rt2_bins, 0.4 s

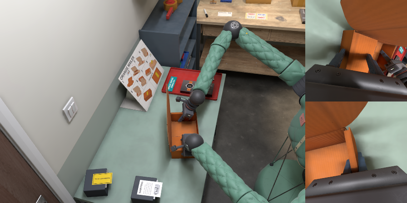R 813 -156 23, 49 1 -87, 1 -100 0, 12. L 803 90 82, 24 -47 -85, 2 -87 49, 65. Base. Camera 816 922 1320, 10 -69 -72, -99 -4 -10

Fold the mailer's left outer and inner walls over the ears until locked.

0 128 127 128 128 128 128 248 133 126 116 194 96 133 167 128 128 128
